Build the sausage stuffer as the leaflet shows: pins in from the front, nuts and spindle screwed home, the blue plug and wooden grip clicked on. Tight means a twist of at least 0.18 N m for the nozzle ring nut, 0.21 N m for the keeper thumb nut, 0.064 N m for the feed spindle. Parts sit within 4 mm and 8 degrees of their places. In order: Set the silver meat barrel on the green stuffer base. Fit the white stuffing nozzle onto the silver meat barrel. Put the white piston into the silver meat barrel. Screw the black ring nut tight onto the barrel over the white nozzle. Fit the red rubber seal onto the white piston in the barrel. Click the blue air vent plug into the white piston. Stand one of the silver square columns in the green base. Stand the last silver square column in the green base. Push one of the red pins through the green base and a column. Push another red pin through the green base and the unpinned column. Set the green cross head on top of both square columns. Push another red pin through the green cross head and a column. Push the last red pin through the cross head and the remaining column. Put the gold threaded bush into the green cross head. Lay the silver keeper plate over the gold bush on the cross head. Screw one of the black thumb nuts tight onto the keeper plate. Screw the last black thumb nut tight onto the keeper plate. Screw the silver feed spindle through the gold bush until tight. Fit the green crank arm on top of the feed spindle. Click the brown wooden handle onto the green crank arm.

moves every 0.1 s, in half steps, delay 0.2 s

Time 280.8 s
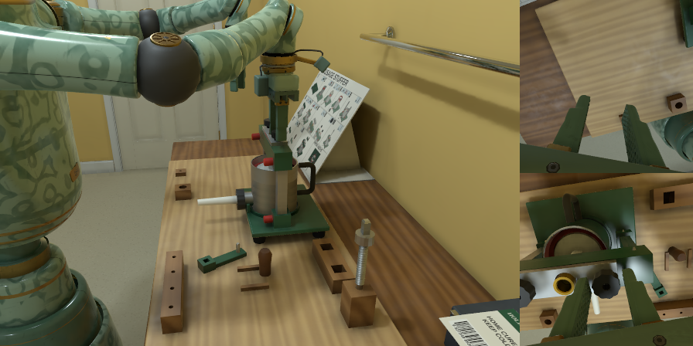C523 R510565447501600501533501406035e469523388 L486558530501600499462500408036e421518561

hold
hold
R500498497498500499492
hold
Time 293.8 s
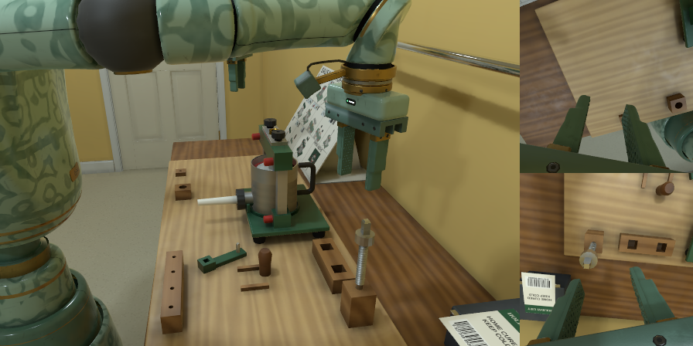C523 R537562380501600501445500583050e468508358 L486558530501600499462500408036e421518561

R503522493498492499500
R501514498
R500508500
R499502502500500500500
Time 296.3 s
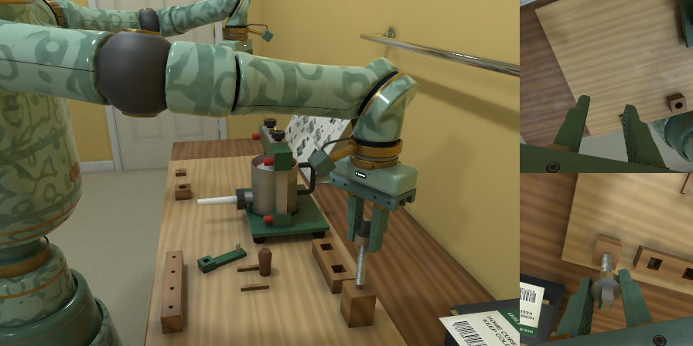C523 R539582377501600500438500578027e468518362 L486558530501600499462500408036e421518561

R497466500
R500466500
R500468500
R499468502
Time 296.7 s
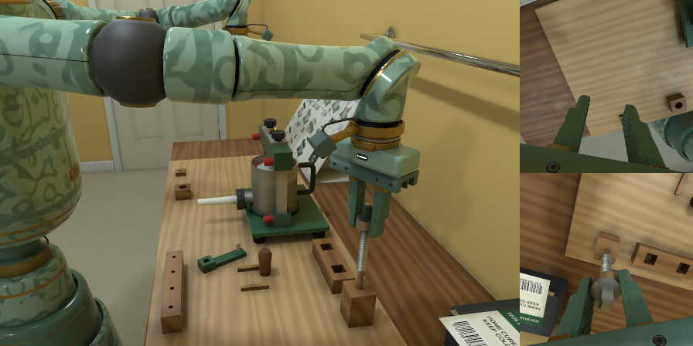C523 R539576377501600500438500578027e468515361 L486558530501600499462500408036e421518561

R497468500
R498468499
R498468499
R499466502
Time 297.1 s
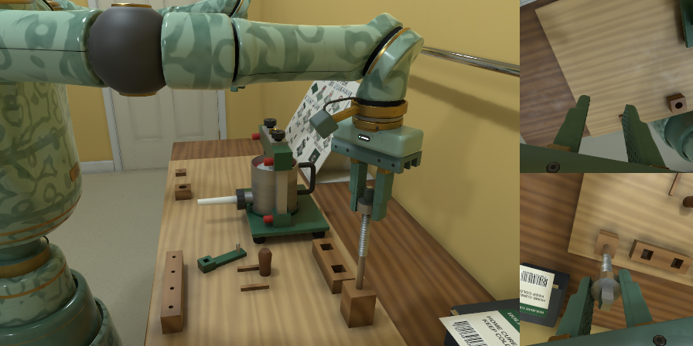C523 R539570377501600500438500578027e468513360 L486558530501600499462500408036e421518561

R497468500
R499476502
R500486500
hold
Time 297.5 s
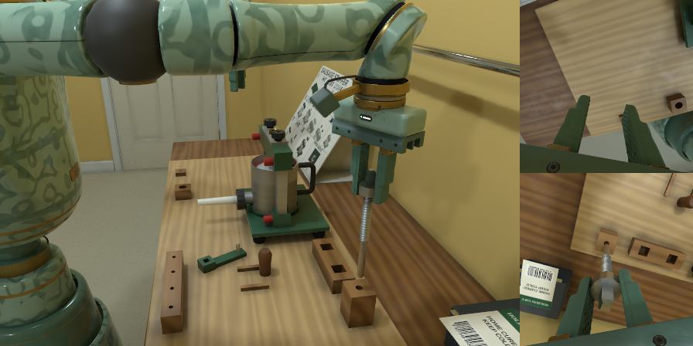C523 R539563377501600500438500578027e468509360 L486558530501600499462500408036e421518561

R498496499
hold
hold
R494488511500488500500
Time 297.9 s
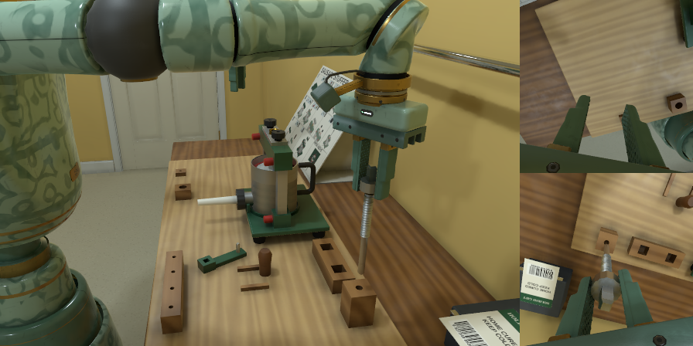C523 R539563377501600500438500578027e468509360 L486558530501600499462500408036e421518561

R490474525500472500500
R483454543500452500500e497472500
R476438558502436501500
R473432565502428501500
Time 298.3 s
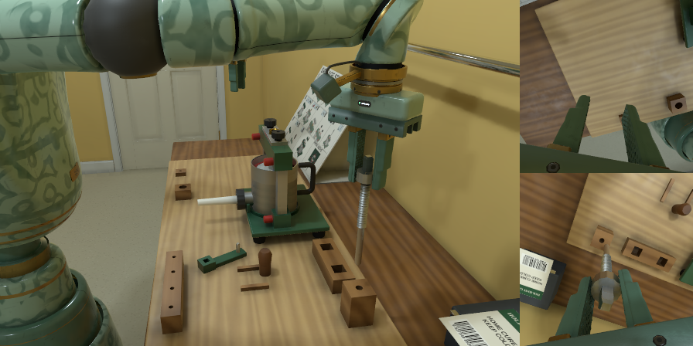C523 R537557382501600500423500564027e468506360 L486558530501600499462500408036e421518561

R471430567500426500500
R473430565500424500500
R473430565500424500500
R473428568500424500500
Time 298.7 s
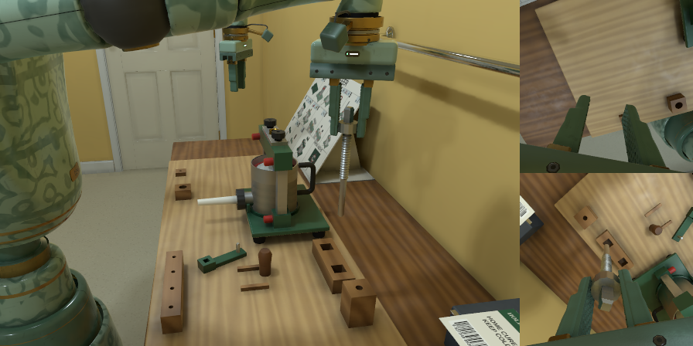C523 R532543396501600501401500513027e468500363 L486558530501600499462500408036e421518561

R473432568500426500500
R473436568502426501500
R473446565502426501500
R473458565501426498500
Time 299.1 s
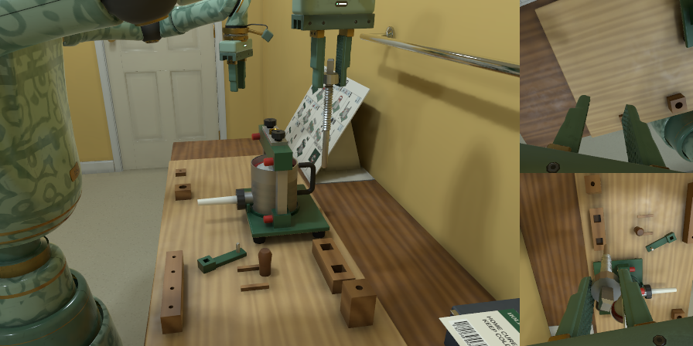C523 R526528411500600501409500457027e468494372 L486558530501600499462500408036e421518561

R473470565501426498500
R471482567500424500500
R473492565500426500500
R474500567500426500500
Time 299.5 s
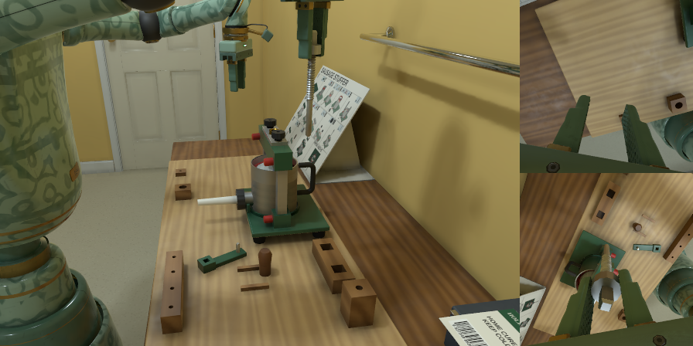C523 R521522425500600501447501415027e468492382 L486558530501600499462500408036e421518561

R473500565500426500500
R473500565501426498500
R473500565501426498500e492504548
R473500565500424500500e485496550
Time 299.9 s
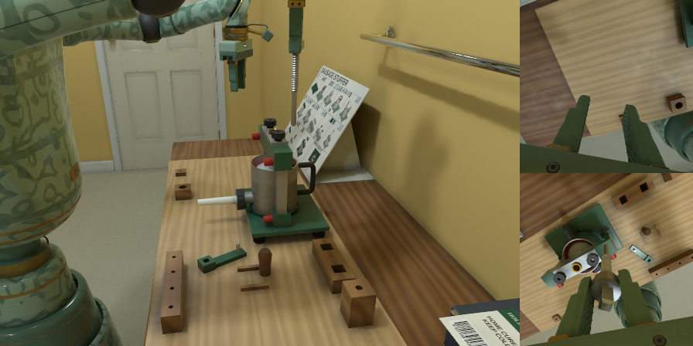C523 R515522440500600501501501400027e467495393 L486558530501600499462500408036e421518561

R474500564500428500500
R476506558502436501500
R481510546503448500500
R489518527501468498500e497512513
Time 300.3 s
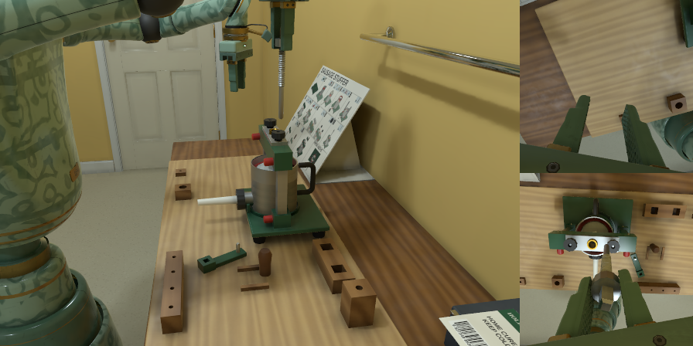C523 R510523454499600501552501415027e464495405 L486558530501600499462500408036e421518561

R493524512500482500500e502512501
R496520505
R499514502
R498506499
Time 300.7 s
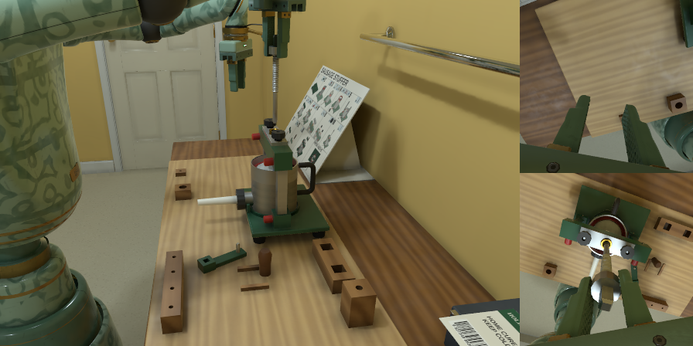C523 R509528458499600501566501425027e464498406 L486558530501600499462500408036e421518561

hold
hold
hold
R496498499500500497504
R494500498
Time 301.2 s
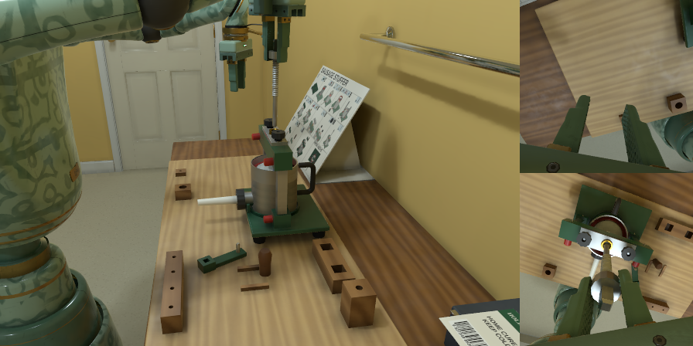C523 R509529458499600501565501424027e465499406 L486558530501600499462500408036e421518561

R495502496501500498500
R497504497
R497506500
R497508500
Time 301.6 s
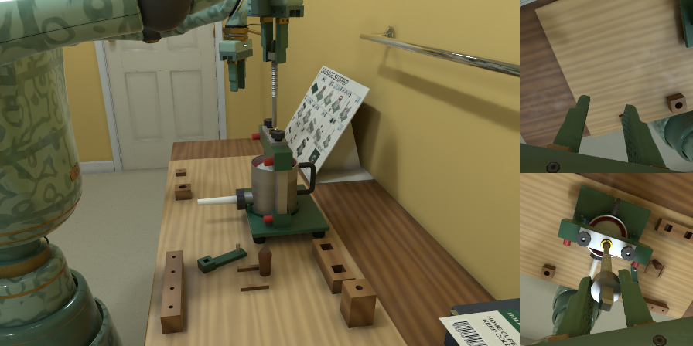C523 R508530458501600501566500424027e466500403 L486558530501600499462500408036e421518561

R498508499
R498510499
R498518499
R498524499
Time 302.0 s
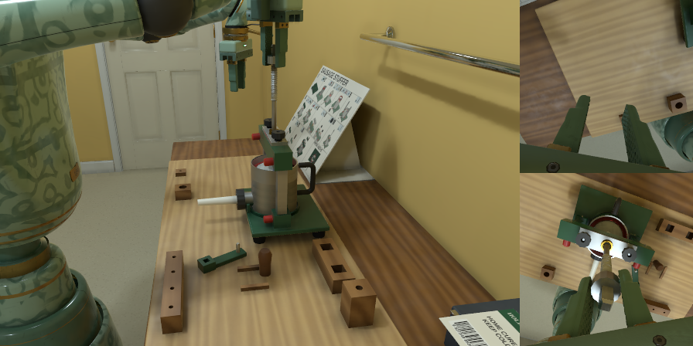C523 R508532458501600501566501424027e466502403 L486558530501600499462500408036e421518561

R498526499
R500526500
R500526500
R497528500
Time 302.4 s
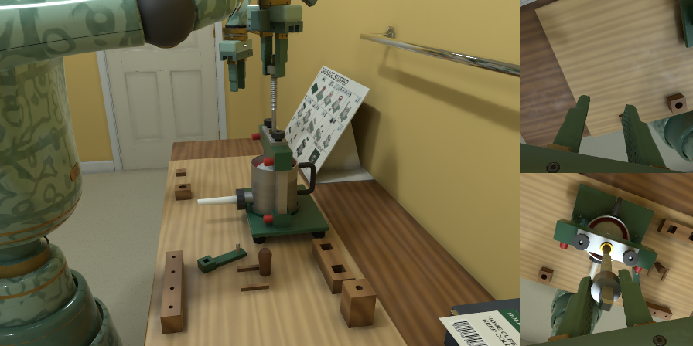C523 R508537458501600501566500425027e467506401 L486558530501600499462500408036e421518561

R498526499
R498524499
R497516500
R497512500
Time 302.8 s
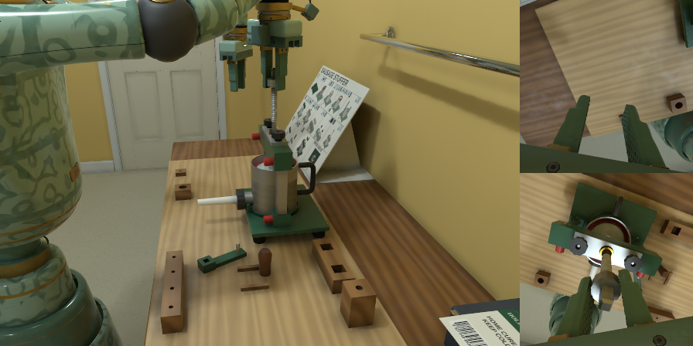C523 R508544458501600501565501424027e468511400 L486558530501600499462500408036e421518561

R498508499
R498506499
hold
R500500500
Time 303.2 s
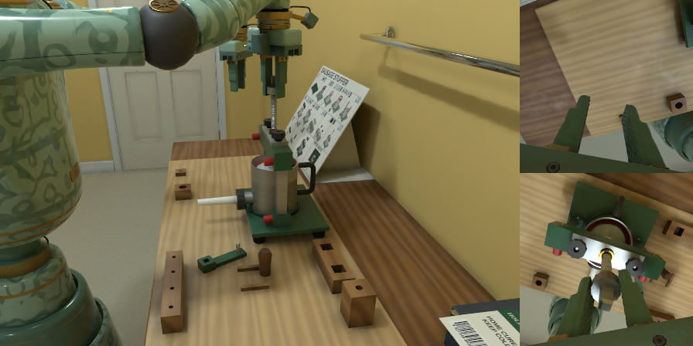C523 R508547458501600501566500424027e468512400 L486558530501600499462500408036e421518561

hold
hold
R498500499500518500506
R497500500500542500500
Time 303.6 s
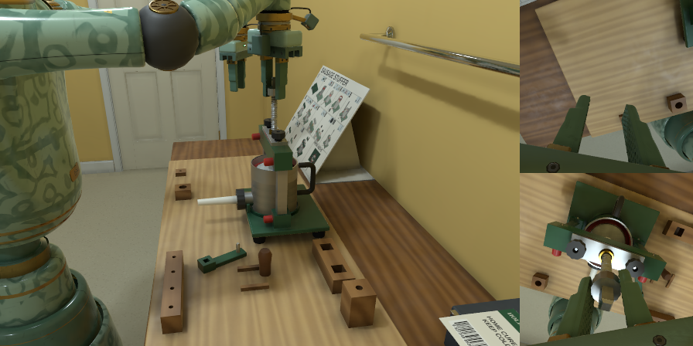C523 R508547458501600501566501424027e468513400 L486558530501600499462500408036e421518561

R497500500500574500500
R500500500500598500500
R500500500500610500500
R500500500500612500500
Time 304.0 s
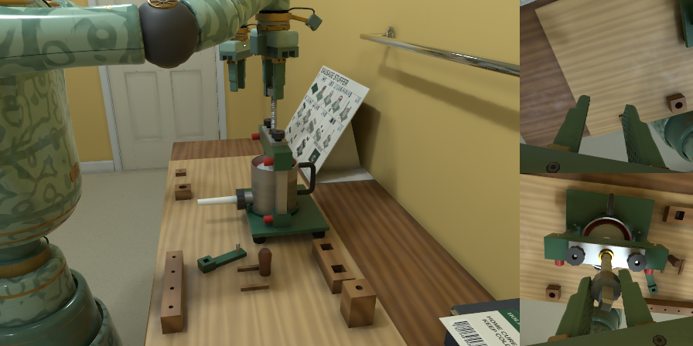C523 R508547458501600501539501408027e468511400 L486558530501600499462500408036e421518561

R500500500500614500500
R500500500500616500500
R499500502500614500500
R500500500500614500500
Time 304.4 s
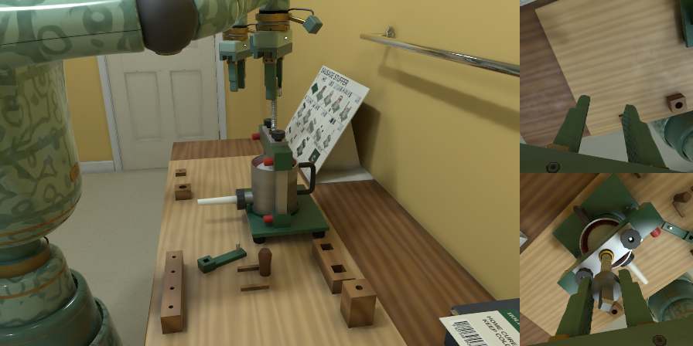C523 R508547458501600501448501415027e468505399 L486558530501600499462500408036e421518561

R500500500500612500500
R498500499500614500500
R498500499500616500500
R500500500500614500500e493474502
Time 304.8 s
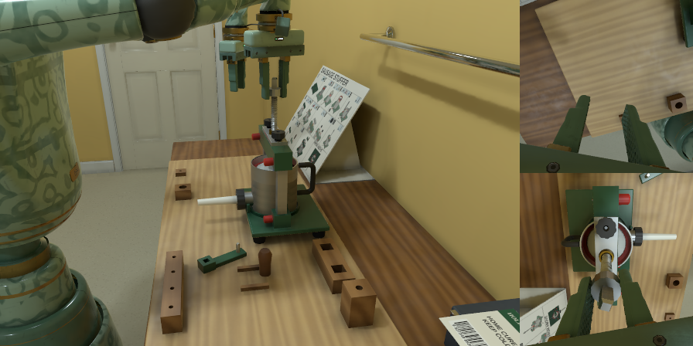C523 R508547458501600500401501484027e467500399 L486558530501600499462500408036e421518561

R500500500500612500500
R500500500500614500500
R500500497502616501500
R500500497502614501500
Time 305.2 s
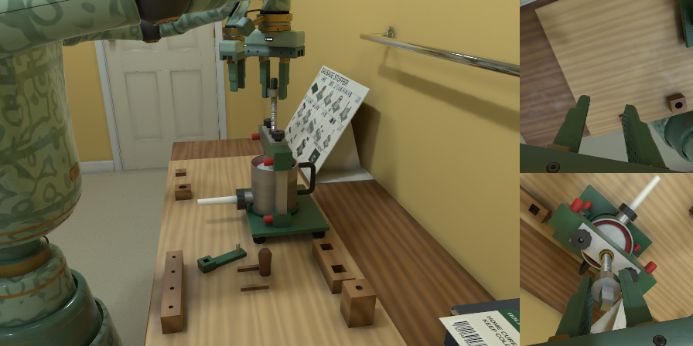C523 R508548458500600500423500564027e466495399 L486558530501600499462500408036e421518561

R498500499500612500500
R498500499500614500500e500498497
R498500499500614500500
R500500497500614500500e498496496
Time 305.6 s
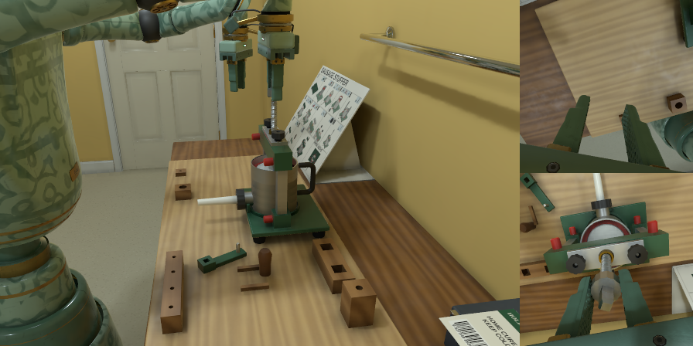C523 R508548458500600500499500600027e465493399 L486558530501600499462500408036e421518561

R498500499500612500500
R498500499500608500500
R498500499500582500500
R498500499500556500500
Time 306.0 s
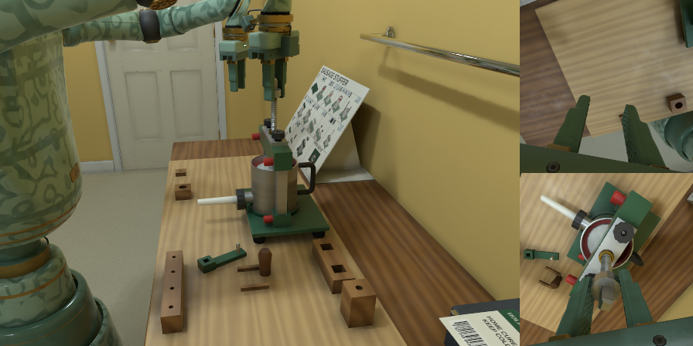C523 R508548458500600501575500566027e465490399 L486558530501600499462500408036e421518561

R498500499500528500500
hold
hold
R500500500500500500510
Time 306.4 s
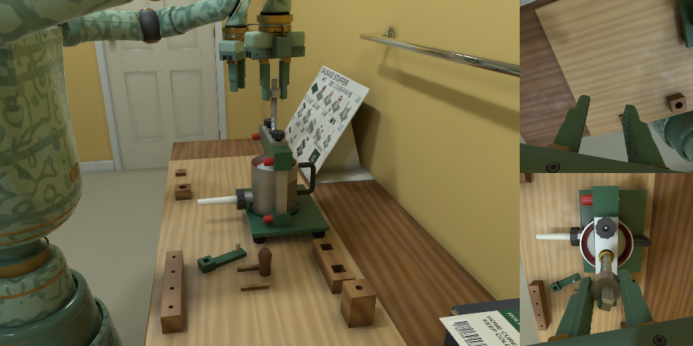C523 R508548458500600501593500536027e464489400 L486558530501600499462500408036e421518561

R500500500500500500508
hold
hold
R497498500500496500500
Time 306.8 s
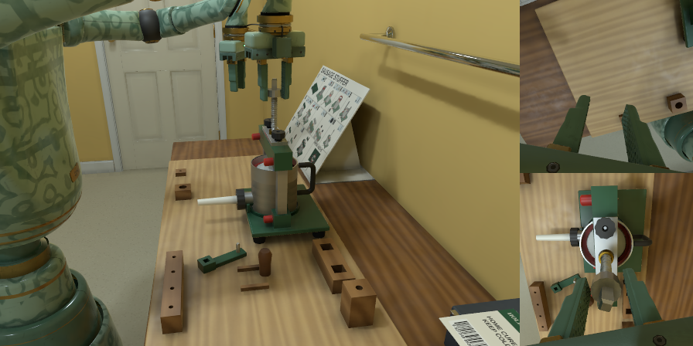C523 R508548458500600501593500536035e464489400 L486558530501600499462500408036e421518561

R497498500500480500500
R498500499500460500500
R500500500500428500500
R500500500500402500500
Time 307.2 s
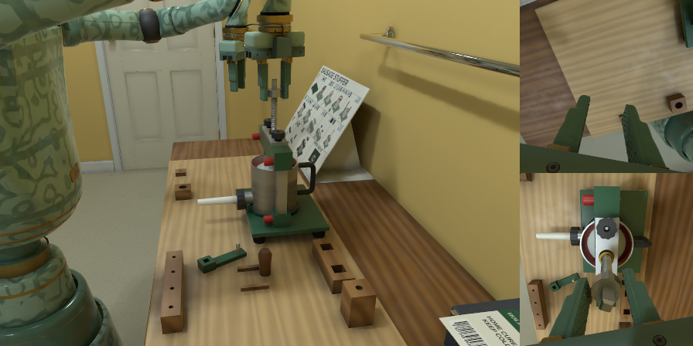C523 R508548458500600501589500546035e465490399 L486558530501600499462500408036e421518561

R500498500500390497500
R500500500500386497500
R500500500500386500500e503516500
R500500500499386502500
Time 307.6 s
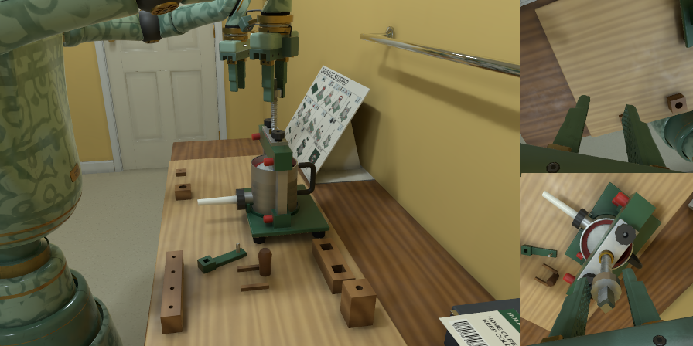C523 R508548458500600501545499589035e466494399 L486558530501600499462500408036e421518561

R497498500498384499500
R497500500498386499500
R498500499498386499500
R497500500500386500500
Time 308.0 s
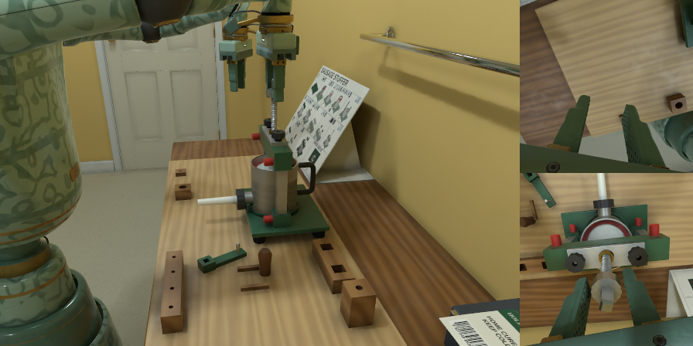C523 R508548458500600501451500587035e467499398 L486558530501600499462500408036e421518561

R497498500500384500500
R497500500498384499500
R497500500498386499500
R497500500498386499500
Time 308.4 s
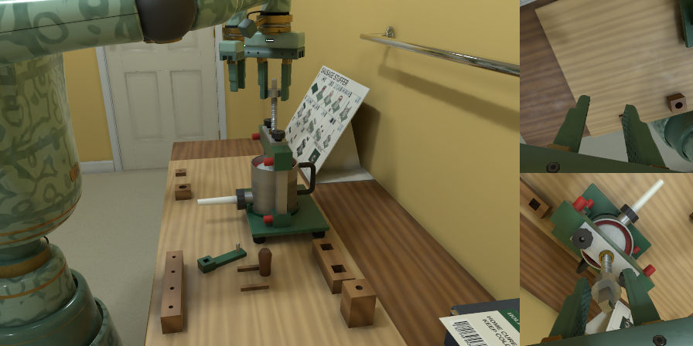C523 R508548458500600501402500520035e468505399 L486558530501600499462500408036e421518561

R498500499500386500500
R498500499500386500500
R498498499498386499500
R498498499498386499500
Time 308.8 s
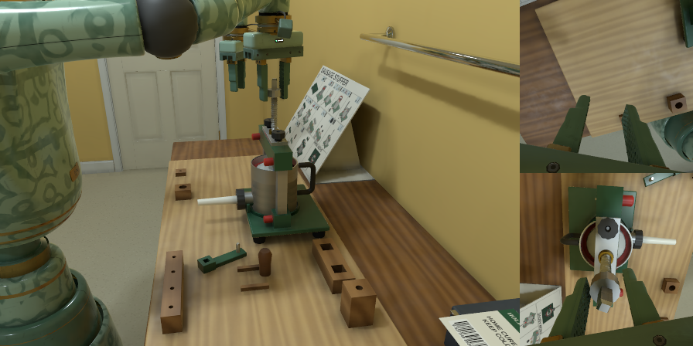C523 R508548458501600501422501438035e468510399 L486558530501600499462500408036e421518561

R498500499500384500500
R498500499500386500500
R498500499498388499500
R500500500498392499500
